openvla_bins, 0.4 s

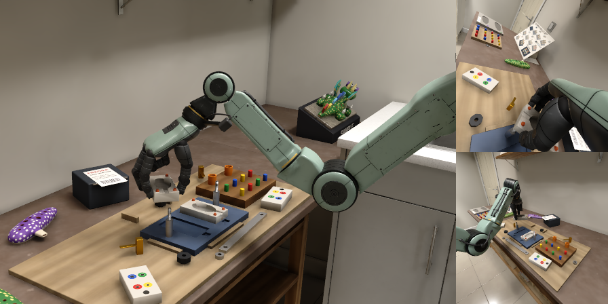R -146 83 1336, -6 94 34, -95 4 -30, 52, tips 20 19 149, 30 90 150, 8 90 150, -13 51 67. Base. Camera 1477, 5 -94 -33

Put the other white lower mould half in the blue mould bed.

172 120 141 132 36 96 83 128 128 128 128 128 128 128 128 128 128 128 128 128 128 128
